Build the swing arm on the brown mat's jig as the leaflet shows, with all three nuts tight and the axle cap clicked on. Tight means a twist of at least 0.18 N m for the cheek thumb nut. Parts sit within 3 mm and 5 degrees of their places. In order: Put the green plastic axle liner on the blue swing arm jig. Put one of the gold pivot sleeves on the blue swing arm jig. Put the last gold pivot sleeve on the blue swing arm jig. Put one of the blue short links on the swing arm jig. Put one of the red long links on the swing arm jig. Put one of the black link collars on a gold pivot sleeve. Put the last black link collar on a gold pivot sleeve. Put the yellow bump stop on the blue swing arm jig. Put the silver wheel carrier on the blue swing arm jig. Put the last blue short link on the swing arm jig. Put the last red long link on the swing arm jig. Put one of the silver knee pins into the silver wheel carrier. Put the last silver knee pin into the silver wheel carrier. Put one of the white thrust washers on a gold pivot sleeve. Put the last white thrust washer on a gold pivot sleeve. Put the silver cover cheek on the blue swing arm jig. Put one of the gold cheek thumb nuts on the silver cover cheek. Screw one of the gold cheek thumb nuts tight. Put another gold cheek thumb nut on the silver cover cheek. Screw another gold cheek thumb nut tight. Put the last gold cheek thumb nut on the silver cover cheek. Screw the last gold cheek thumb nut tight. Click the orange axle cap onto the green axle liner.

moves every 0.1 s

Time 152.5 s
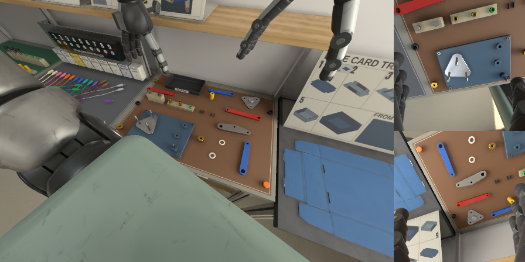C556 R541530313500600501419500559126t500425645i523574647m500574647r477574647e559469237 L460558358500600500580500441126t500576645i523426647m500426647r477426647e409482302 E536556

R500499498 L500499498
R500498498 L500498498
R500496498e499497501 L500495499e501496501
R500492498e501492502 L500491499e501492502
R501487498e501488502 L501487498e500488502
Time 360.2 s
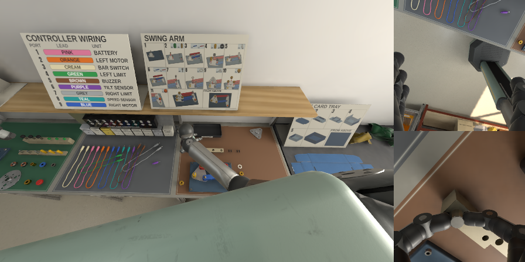C556 R487692350501599513566490574010t500483627i523598633m500511629r477597634e543632273 L379559283500600500597500523126t500576645i523426647m500426647r477426647e389482207 E487556

Ri500494505r500494505
Ri500493505r500493505
Ri500494504
hold
R501499500i500496503m500486492r500496503
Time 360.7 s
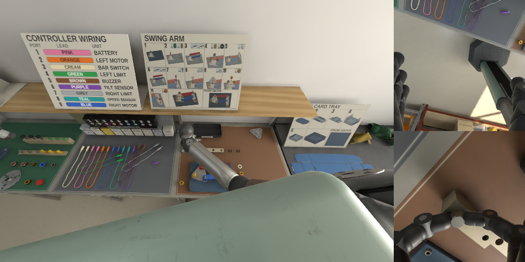C556 R487692350501599513566490574010t500483628i523589640m500511630r477589640e543632273 L379559283500600500597500523126t500576645i523426647m500426647r477426647e389482207 E487556

R501493500i500496503r500495503
R501487499i500497502r500497502
R501483499i500501499r500500499
R502483500r500499500
R501483500
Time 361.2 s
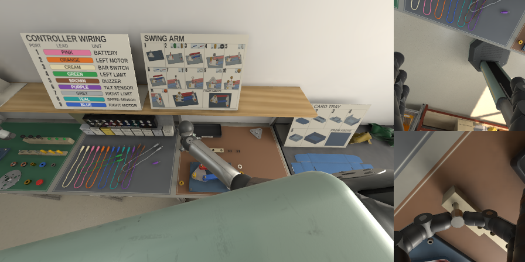C556 R487685350501599513566490574010t500483628i523584643m500511630r477585642e545631275 L379559283500600500597500523126t500576645i523426647m500426647r477426647e389482207 E487556

R503484498r500495502
R517487491
R533490483r500495502
R544490477r500496502
R549489474499500501500
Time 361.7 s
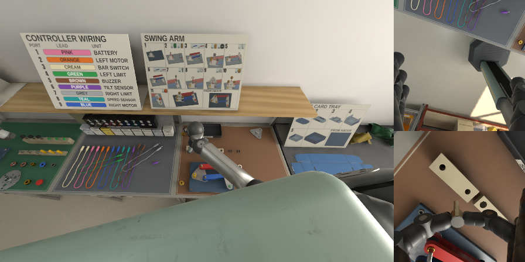C556 R502678342501599513566490574010t500483628i523584643m500511630r477579645e558633270 L379558283500600500597500523126t500576645i523426647m500426647r477426647e389482207 E487556

R551490473
R550491474
R550493474
R550496474499500499500
R550501474
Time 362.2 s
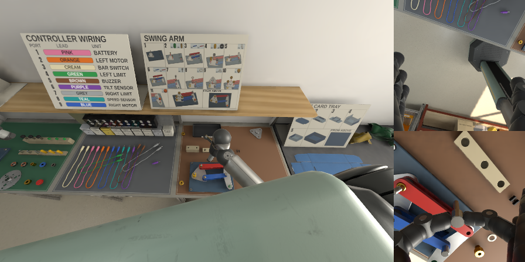C556 R529675328500599512566491575010t500483628i523584643m500511630r477577645e577633252 L379559283500600500597500523126t500576645i523426647m500426647r477426647e388482208 E487556

R549506475
R541508478
R530508484
R516505492
hold
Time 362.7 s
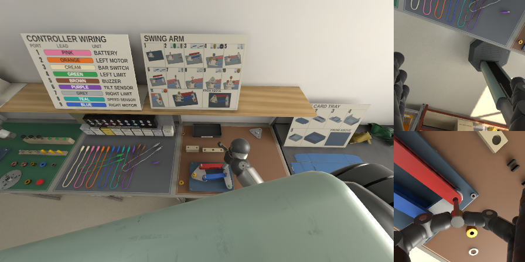C556 R545678320500599511566491575010t500483628i523584643m500511630r477577645e580631234 L379559283500600500597500523126t500576645i523426647m500426647r477426647e388482208 E487556

R501500500
hold
R501500499
R501502499499500500500
R500505499
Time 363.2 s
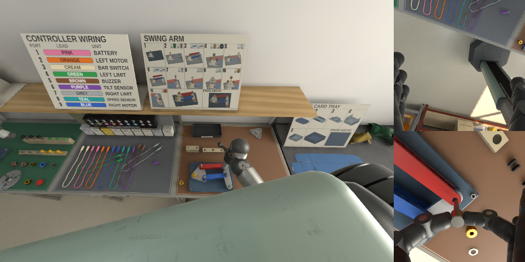C556 R545679320501599511566492575010t500483628i523584643m500511630r477577645e580631234 L379558283500600500597500523126t500576645i523426647m500426647r477426647e388482208 E487556

R500506500
R500506500
R501505500
R501504499
R501505499
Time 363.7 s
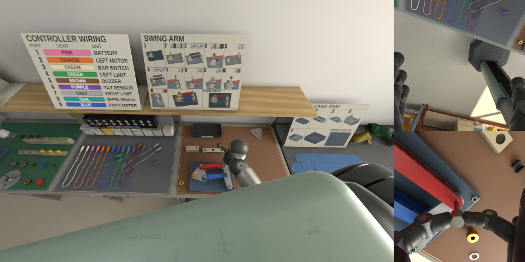C556 R545682320501599510566492575010t500483628i523584643m500511630r477577645e578632233 L379559283500600500597500523126t500576645i523426647m500426647r477426647e388482208 E487556

R501506499
R501507499
R501508499
R501509499
R501508499
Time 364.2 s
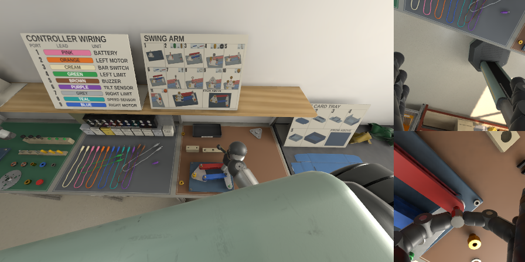C556 R545687320501599510566492575010t500483628i523584643m500511630r477577645e574632231 L379559283500600500597500523126t500576645i523426647m500426647r477426647e388482208 E487556

R501508500
R501507500
R501504500
hold
R501500499
